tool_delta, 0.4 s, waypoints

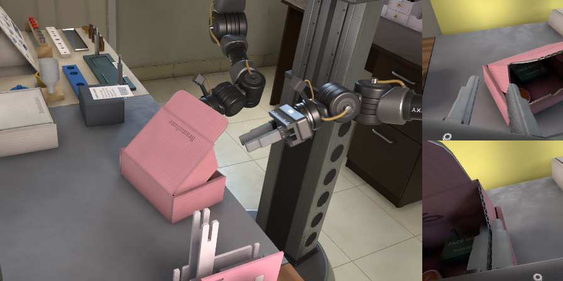R -62 566 942, -78 16 -61, -61 5 79, 2. L 128 488 787, -88 40 -27, -18 25 95, 35. Base. Camera 668, 5 53 85, 99 -10 0

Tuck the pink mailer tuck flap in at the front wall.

R501500500500500501498 L539499500473488526535 B500500500
